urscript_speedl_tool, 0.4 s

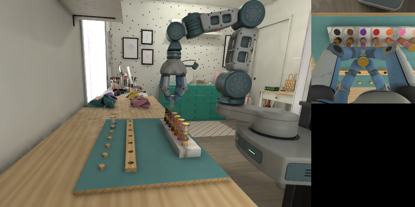R 74 110 694, 0 100 0, -59 0 -81, 18, tips 0 -19 157, 20 0 157, 0 18 157, -18 0 157. Base. Camera 282, 0 20 98, 100 -2 0

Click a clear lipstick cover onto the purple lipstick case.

speedl(in_tool([-0.002, 0.001, 0.111, 0.00, 0.00, 0.00]), a=5)
rq_move(249)
set_thumb([0.000, 0.000, 0.000])
set_index([0.000, 0.000, 0.000])
set_middle([0.000, 0.000, 0.000])
set_ring([-0.002, 0.000, 0.003])
set_base([0.000, 0.000, 0.000])
